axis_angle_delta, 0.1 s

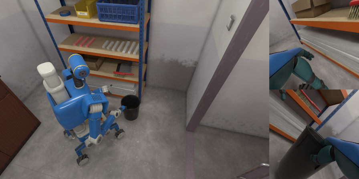R 399 -100 299, 35 10 -93, 89 26 37, 0, tips 17 50 122, 21 65 124, 4 62 124. L 379 215 363, 43 -3 -90, 25 -96 15, 96, tips 15 12 123, 21 -106 124, 4 -106 125. Base. Camera -107 -975 1733, 42 54 -73, 79 -62 -1

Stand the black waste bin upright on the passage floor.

right position: 0.0 0.0 0.2; rotation: 0.28 -0.96 -0.02 0.9; thumb: 0.1 2.0 -1.1; index: 0.0 -0.6 -0.2; middle: 0.1 -1.1 -0.5
left position: 0.0 0.0 0.1; rotation: 0.24 -0.94 -0.25 0.1; thumb: 0.0 0.0 0.0
base: 1.0 1.6 -5.1
